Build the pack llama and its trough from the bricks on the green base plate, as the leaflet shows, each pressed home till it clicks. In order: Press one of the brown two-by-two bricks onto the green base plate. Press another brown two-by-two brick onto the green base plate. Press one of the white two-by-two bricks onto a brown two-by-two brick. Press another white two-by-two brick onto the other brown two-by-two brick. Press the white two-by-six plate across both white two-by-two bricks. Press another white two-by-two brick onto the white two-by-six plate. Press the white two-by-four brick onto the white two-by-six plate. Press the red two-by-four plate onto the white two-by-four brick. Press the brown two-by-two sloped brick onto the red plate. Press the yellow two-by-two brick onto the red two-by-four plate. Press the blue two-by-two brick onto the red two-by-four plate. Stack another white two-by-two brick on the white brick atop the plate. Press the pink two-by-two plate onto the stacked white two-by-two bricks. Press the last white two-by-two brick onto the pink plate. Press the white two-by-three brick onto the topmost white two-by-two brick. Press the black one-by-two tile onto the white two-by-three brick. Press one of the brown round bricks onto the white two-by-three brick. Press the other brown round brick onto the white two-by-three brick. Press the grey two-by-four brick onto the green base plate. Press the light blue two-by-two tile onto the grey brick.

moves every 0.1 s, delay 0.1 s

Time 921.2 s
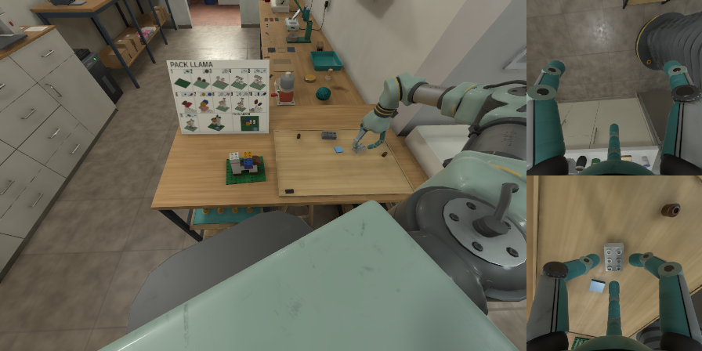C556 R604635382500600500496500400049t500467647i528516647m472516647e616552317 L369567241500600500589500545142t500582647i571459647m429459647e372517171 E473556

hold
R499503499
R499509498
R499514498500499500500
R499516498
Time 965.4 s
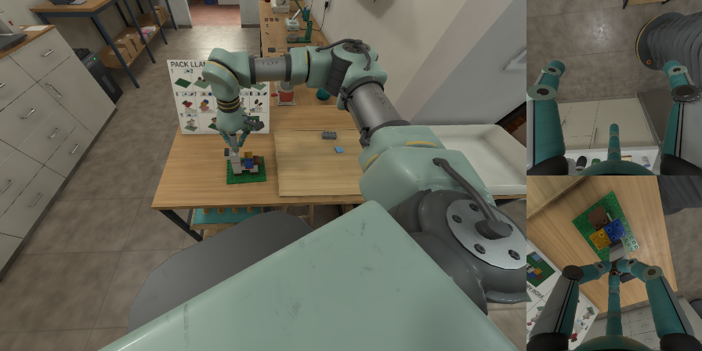C556 R476609354500600500418500442010t500487646i511506647m488506646e547548351 L369567240500600500589500545142t500582647i571459647m429459647e373517171 E473556

R501501498
hold
R502501498
R502501499
R502502500
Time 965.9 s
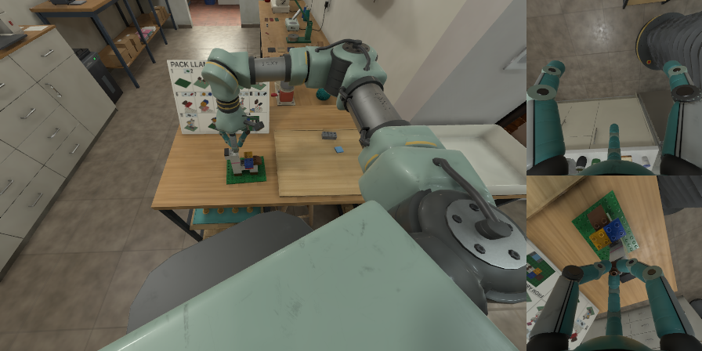C556 R476609353500600500418500442010t500487646i511506646m488506646e547548351 L369567240500600500589500545142t500582647i571459647m429459647e373517171 E473556

hold
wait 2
R501502499
R501504499
R501506499
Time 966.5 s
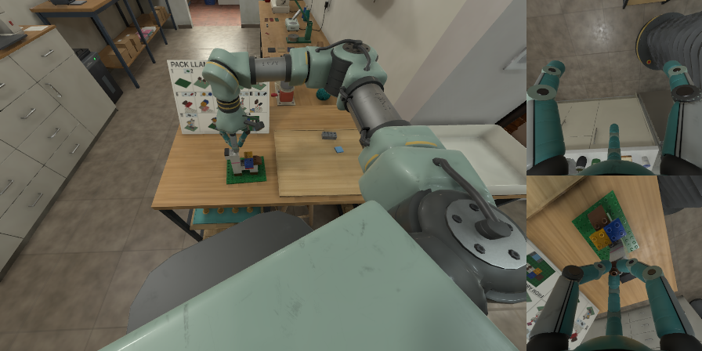C556 R476609354500600500418500442010t500487646i511506646m488506646e547548351 L369567241500600500589500545142t500582647i571459647m429459647e373517171 E473556

R501507499
R501508499
R501508499i487493493
hold
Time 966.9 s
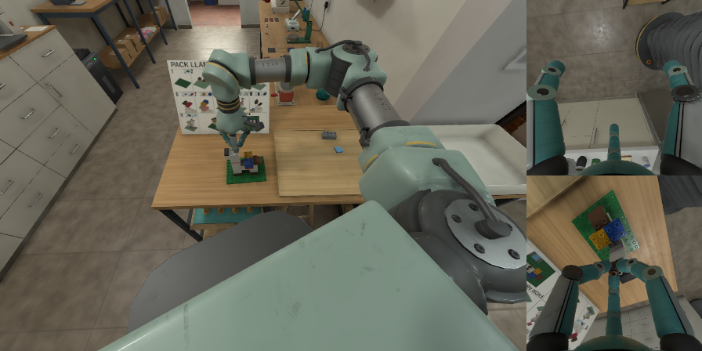C556 R476610354499600500418500442010t500486646i511505646m488506646e546548352 L369567241500600500589500545142t500582647i571459647m429459647e373517171 E473556

R501506499
R501504499
hold
hold
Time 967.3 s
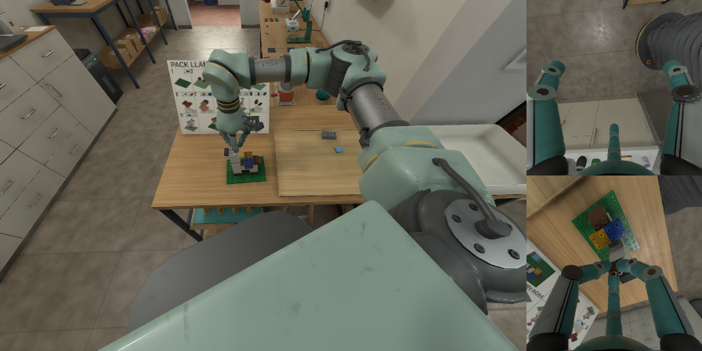C556 R476610354500600500418500442010t500486646i511505646m488506646e546548352 L369567241500600500589500545142t500582647i571459647m429459647e373517171 E473556

hold
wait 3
R501500499
R501497499
R500496499
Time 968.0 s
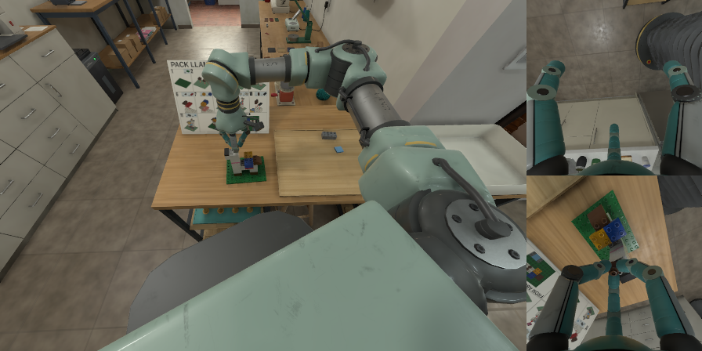C556 R476609354500600500418500442010t500486646i511506646m488506646e546548351 L369567241500600500589500545142t500582647i571459647m429459647e373517171 E473556

R500496499
R500497499
hold
R501499498
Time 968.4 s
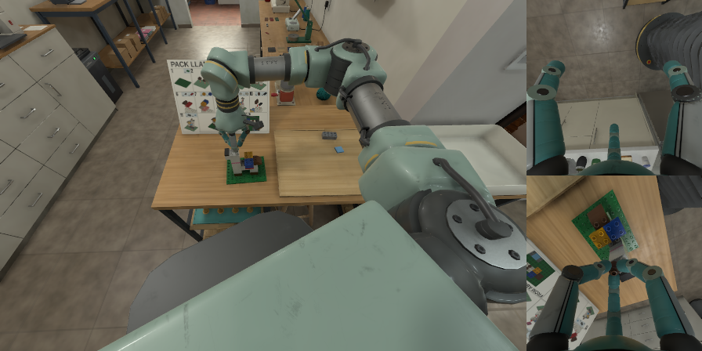C556 R476609353500600500418500442010t500487646i511506646m488506646e546547351 L369567240500600500589500545142t500582647i571459647m429459647e373517170 E473556

R501500499
R501501500
R501502501
hold
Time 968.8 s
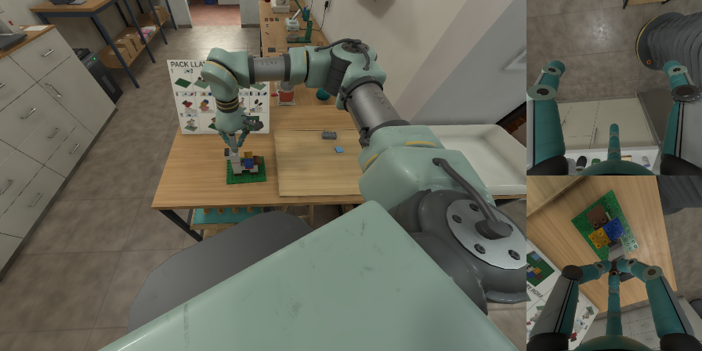C556 R476609353500600500418500442010t500487646i511506646m488506646e546548351 L369567240500600500589500545142t500582647i571459647m429459647e373517170 E473556

R501501499
hold
R501501498
R502501498
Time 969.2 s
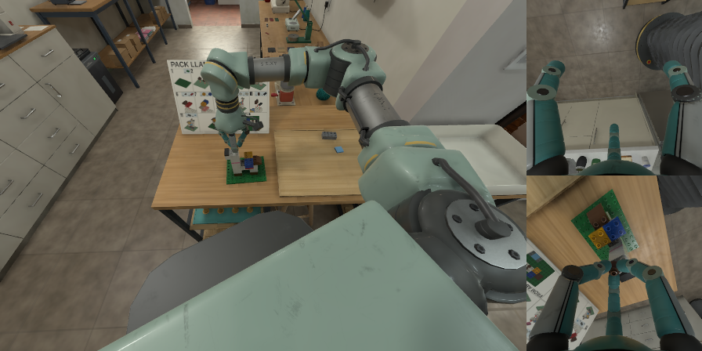C556 R475609354500600500418500442010t500487646i511506646m488506646e546548351 L369567240500600500589500545142t500582647i571459647m429459647e373517171 E473556

hold
R503501499
hold
R502502500
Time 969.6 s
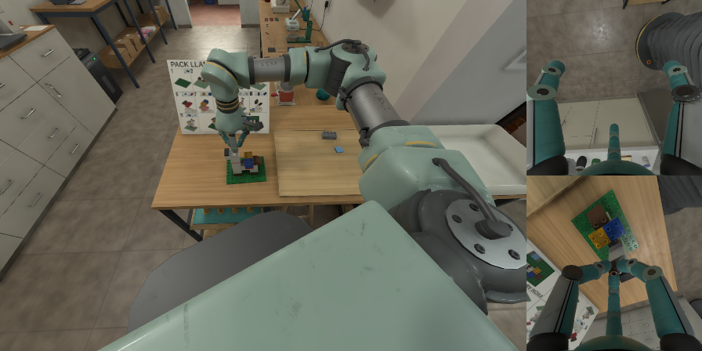C556 R476609353500600500418500442010t500487646i511506646m488506646e546548351 L369567240500600500589500545142t500582647i571459647m429459647e373517170 E473556

hold
hold
R501502499
R501503499
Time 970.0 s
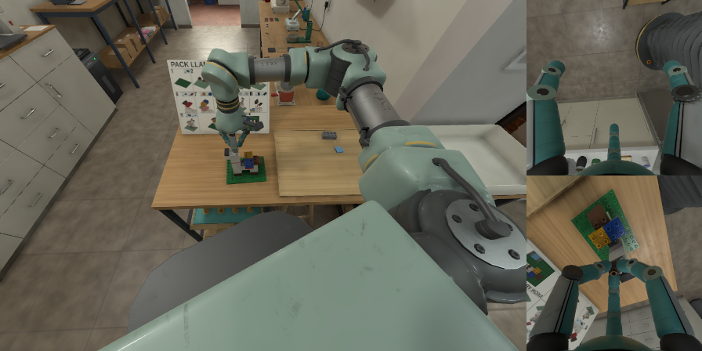C556 R476609354500600500418500442010t500487646i511506646m488506646e546548351 L369567241500600500589500545142t500582647i571459647m429459647e373517171 E473556

R501505499
R502507499t500511494m512493493
R502508499
R502508499
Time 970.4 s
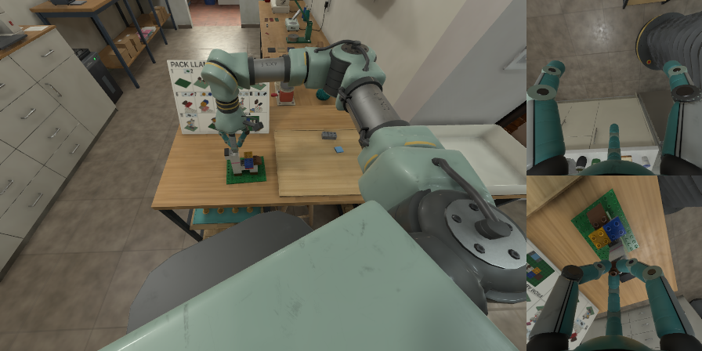C556 R475610354500600500418500442010t500487646i511506646m488506646e546548351 L369567241500600500589500545142t500582647i571459647m429459647e373517171 E473556

hold
R502502499
R502500499
hold
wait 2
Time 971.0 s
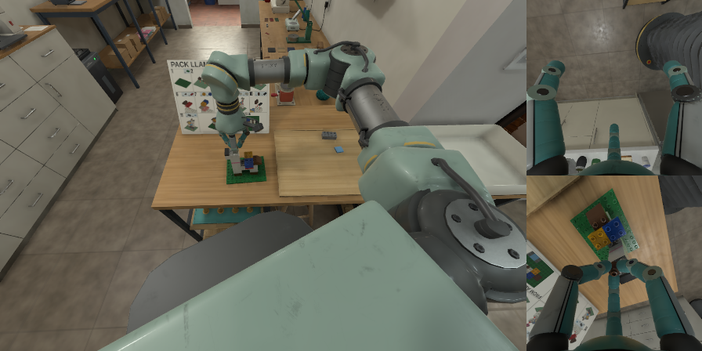C556 R475611354500600500418500442010t500487646i511506646m488506646e546549351 L369567241500600500589500545142t500582647i571459647m429459647e373517171 E473556

hold
R502500499t500505498i494496497m506496497
R502499499t500501500i499500500m501500500
Rt500498500i501501500m499501500
R502496499t500497500i502501500m498501500
R502486499t500496499i503502499m497502499
R504474499t500492500i509505500m493504500
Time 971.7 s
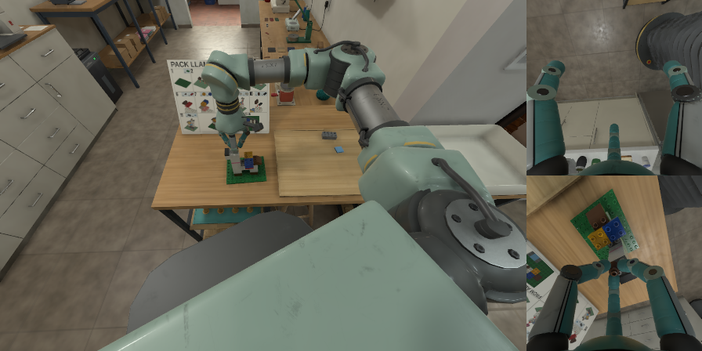C556 R476610353500600500418500442015t500484646i513507647m486508647e546548351 L369567240500600500589500545142t500582647i571459647m429459647e373517170 E473556

R514463501500500500500m493504500
R528460503t500495501m495503501
R550473505500501500500i502501500
R569490508500502500500m500501500
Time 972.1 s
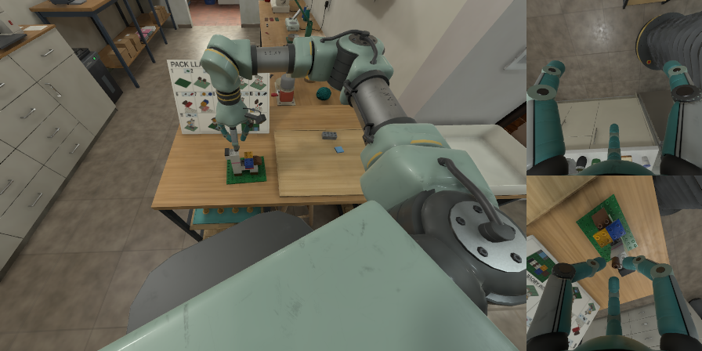C556 R478602354500600500418500442030t500477646i520512647m479511646e549543351 L369567240500600500589500545142t500582647i571459647m429459647e373517170 E473556

R582506509t500499500
R588515510499503500500
R590519510
R590520510500503499500
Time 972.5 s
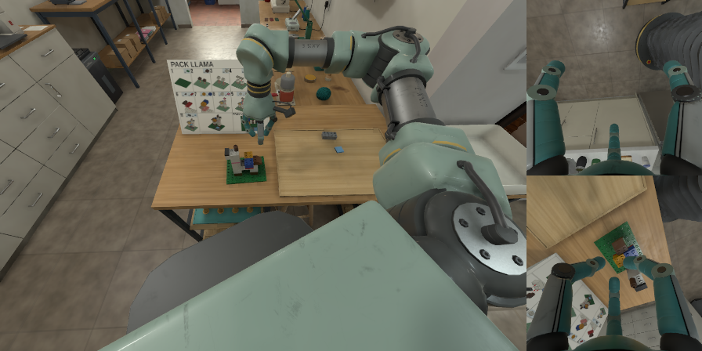C556 R499601356500600500417500444032t500476646i521512647m480512646e570542348 L369567240500600500589500545142t500582647i571459647m429459647e373517170 E473556

R590520509500503499500
R590520509500503500500e570507460
R591520509500503500500
R591520509500503500500
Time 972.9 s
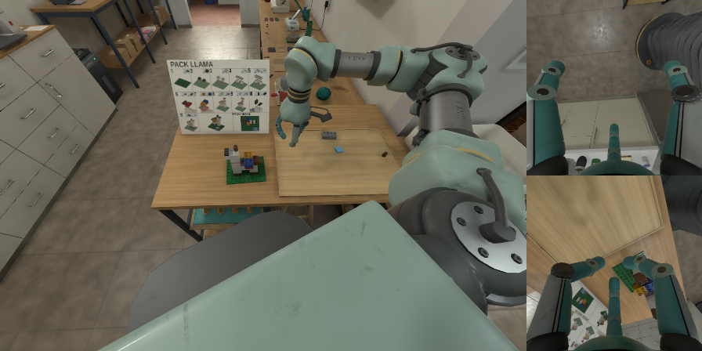C556 R529608360500600500415500447032t500476646i521512647m480512646e598546334 L369567240500600500589500545142t500582647i571459647m429459647e373517170 E473556

R591520509500503500500
R590520509500503499500
R590520510500503499500
R590520510
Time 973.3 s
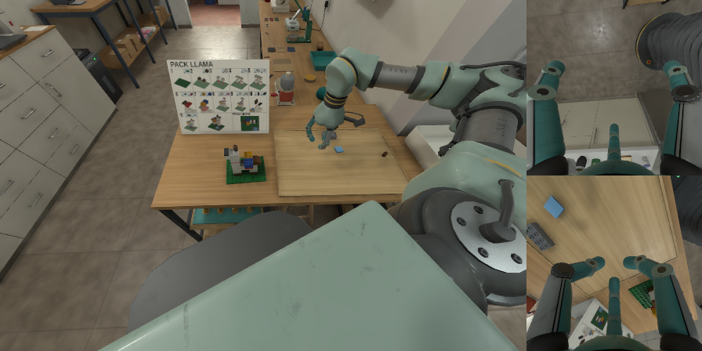C556 R556614363499600500414499449032t500476646i521512647m480512646e614549320 L369567241500600500589500545142t500582647i571459647m429459647e373517171 E473556

R590520510500503500500
R590519509501503500500
R590519509501503500500
R590519509501503499500
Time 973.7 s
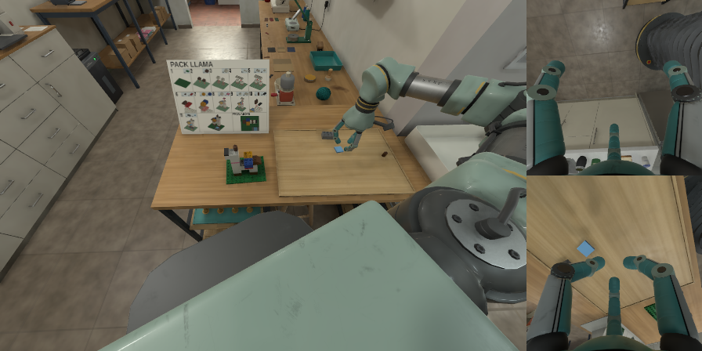C556 R579620366499600499413499451032t500476646i521512647m480512646e621550311 L369567241500600500589500545142t500582647i571459647m429459647e372517171 E473556

R590520509500503499500
R590520509500503499500
R588520509
R583521509501502499500
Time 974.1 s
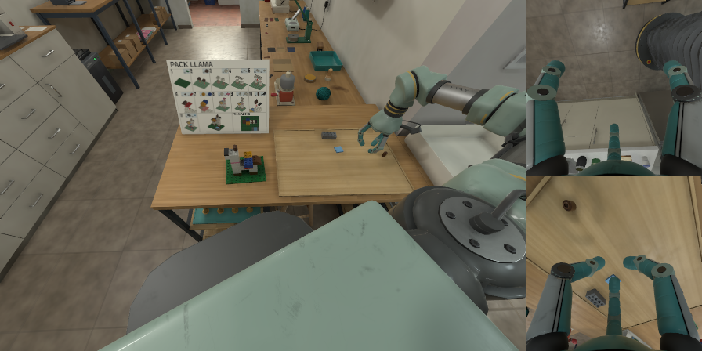C556 R606626370499600499411499454032t500476646i521512647m480512646e625551304 L368567241500600500589500545142t500582647i571459647m429459647e372517171 E473556

R567520506501502499500
R548519504
R527513502
hold
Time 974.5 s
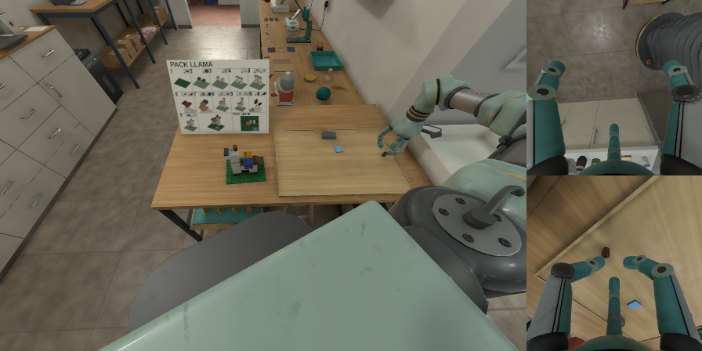C556 R629633372499600499410499456032t500476646i521512647m480512646e623552306 L368567241500600500589500545142t500582647i571459647m429459647e372517171 E473556

R505501500
hold
hold
hold
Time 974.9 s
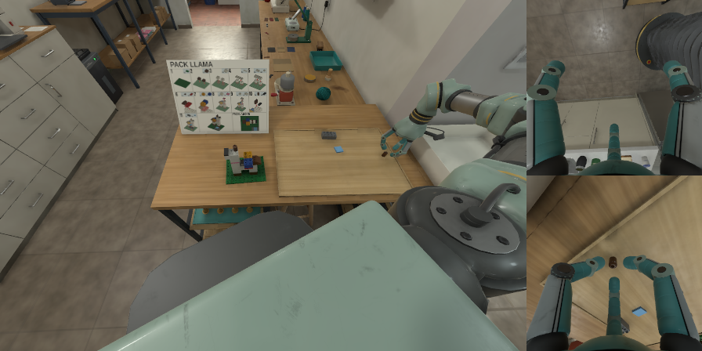C556 R631635373500600500410500456032t500476646i521512647m480512646e623552307 L368567241500600500589500545142t500582647i571459647m429459647e372517171 E473556

hold
hold
R498499499
R497499498
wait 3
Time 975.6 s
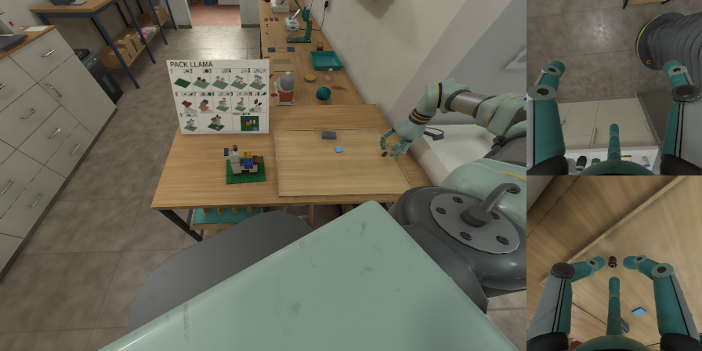C556 R631635372500600500410500456032t500476646i521512647m480512646e623552307 L368567241500600500589500545142t500582647i571459647m429459647e372517171 E473556

hold
R500498499
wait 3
R499503499
R498509499
R498514499
R498516500
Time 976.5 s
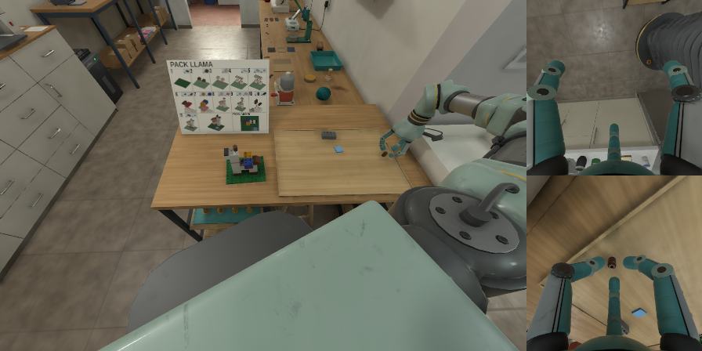C556 R630637372500600500410500456032t500476646i521512647m480512646e623552307 L368567241500600500589500545142t500582647i571459647m429459647e372517171 E473556

R499514500
R500510499
R500505499
hold
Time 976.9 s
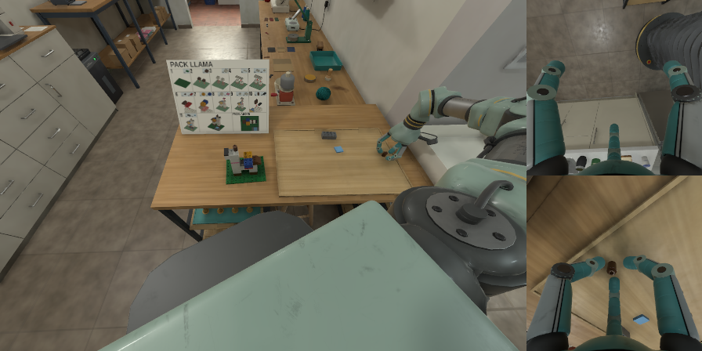C556 R630641373500600500410500456032t500476646i521512647m480512646e622553309 L368567241500600500589500545142t500582647i571459647m429459647e372517171 E473556

hold
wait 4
Rt500505500i496498500m504498500
hold
Ri496498500m504497500
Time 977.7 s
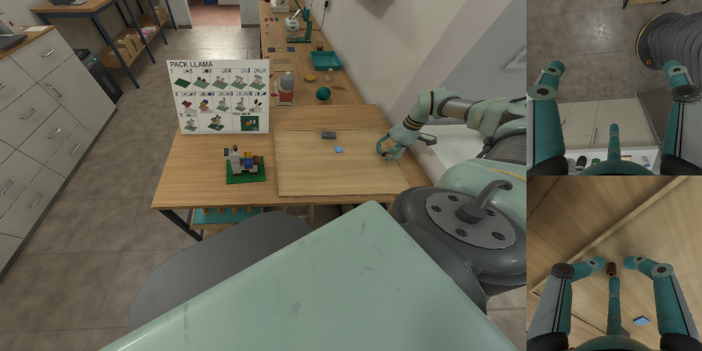C556 R630641373500600500410500456031t500477646i520511647m480512646e622553309 L368567241500600500589500545142t500582647i571459647m429459647e372517171 E473556

Rt500505500i496497500m504497500
Rt500505500i496497500m504497500
Ri496498500m504498500
Rt500505500i495498500m505498500
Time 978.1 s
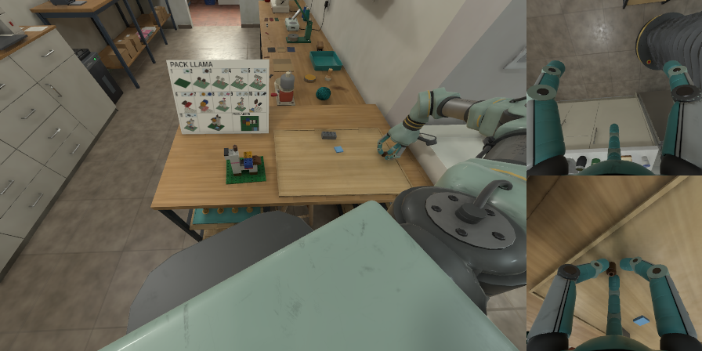C556 R630641373500600500410500456019t500483647i515508647m485509647e622553309 L368567241500600500589500545142t500582647i571459647m429459647e372517171 E473556

Rt500499500i495498500m500500499
Ri495497500
Ri495497499
Ri495497500m500499500
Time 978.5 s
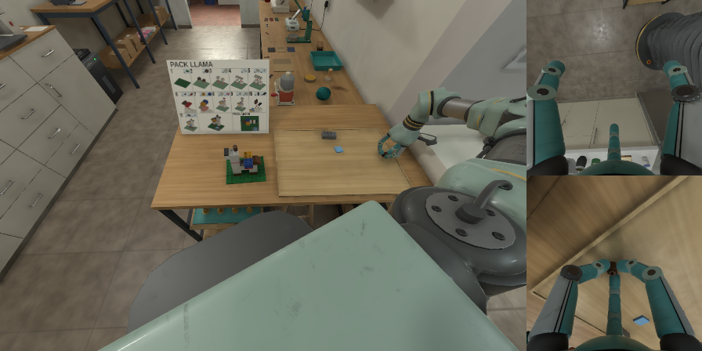C556 R630641373500600500410500456014t500483647i510506647m486509646e622553309 L368567241500600500589500545142t500582647i571459647m429459647e372517171 E473556

Rt500501499i499499499
Rt500505498i496498497m504497498
Rt500508497i492496495m509495496
R500496499t500508497i491495495m510495495
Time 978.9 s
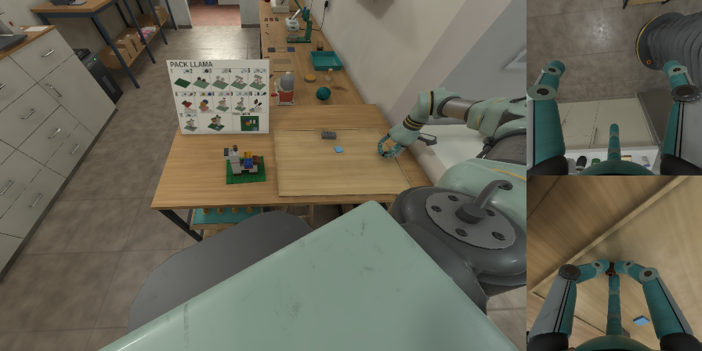C556 R630641373500600500410500456011t500484646i507504646m485508646e622553309 L368567241500600500589500545142t500582647i571459647m429459647e372517171 E473556

R500490499m509495495
R493482498m509494495
R481475496t500507497i492495495
R462471493500499500500
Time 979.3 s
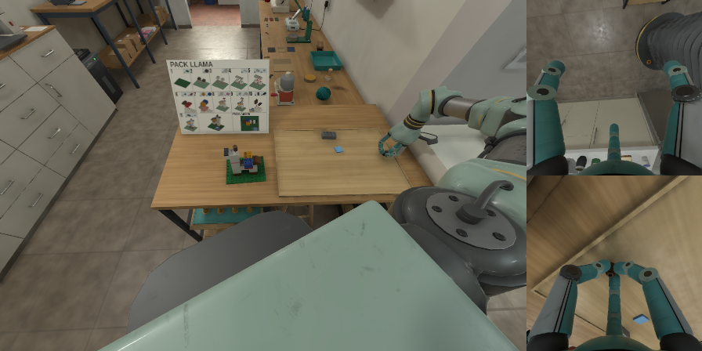C556 R629639372500600500410500456009t500485646i506504646m486508646e623552307 L368567241500600500589500545142t500582647i571459647m429459647e372517171 E473556

R442472489500498500500m509494495
R426474487500497500500m510494495
R417477485t500508496
R413478484500497500500t500509496i491494494m511493494
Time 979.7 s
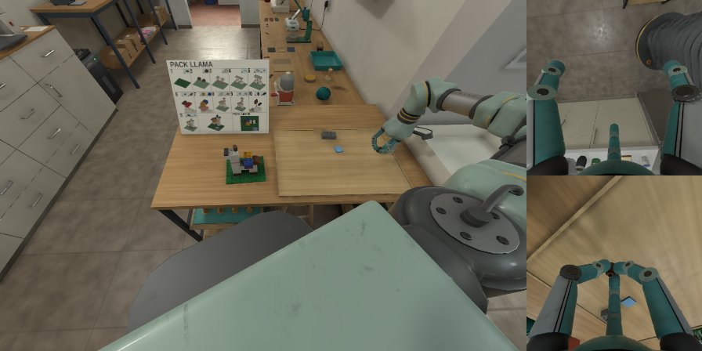C556 R613631370500600500411500454009t500485646i506504646m487508646e625551304 L368567241500600500589500545142t500582647i571459647m429459647e372517171 E473556

R412478484t500510495i489494493m512492493
R412478484500497501500
R412478484500497501500
R412478484500497501500
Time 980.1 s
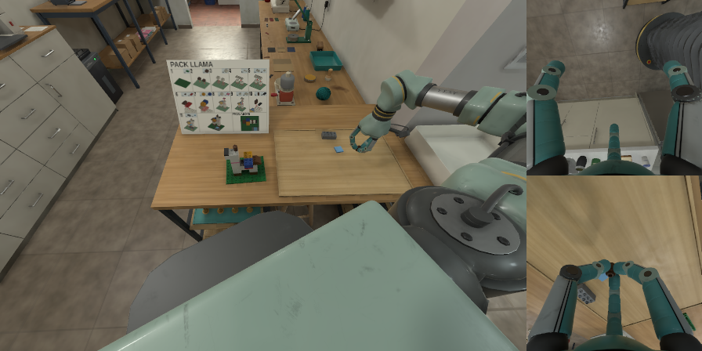C556 R587625366500600500412500452009t500485646i506504645m487508646e623551308 L368567241500600500589500545142t500582647i571459647m429459647e372517171 E473556

R412478484500497500500e473501539
R412478484500497500500e466499544
R412479484500497500500e460496547
R412479484e454497548
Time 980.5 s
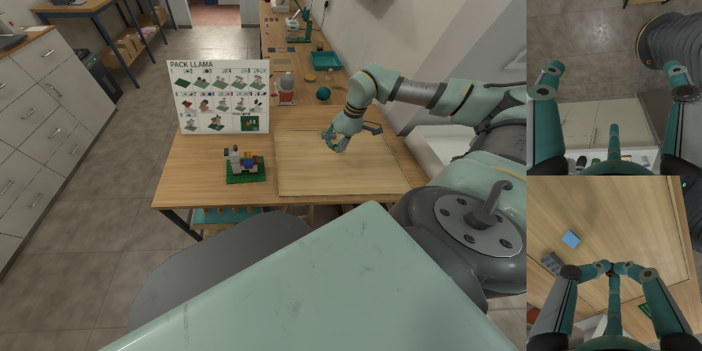C556 R560619361500600500414500449009t500485646i506504645m487508646e614551320 L369567241500600500589500545142t500582647i571459647m429459647e372517171 E473556

R413479484500497501500e447497549
R413478484500497501500
R413478484500497501500
R412478484500497500500
